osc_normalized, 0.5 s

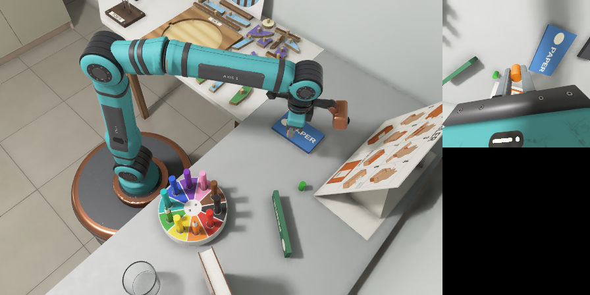R 659 141 167, -1 0 -100, -18 98 0, 20. Base. Camera 704 -513 1027, -22 50 -84, 92 39 -1

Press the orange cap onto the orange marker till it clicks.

[-0.347, -0.622, 0.121, -0.009, 0.001, -0.176, 1.00, 0.000, 0.000, 0.000]
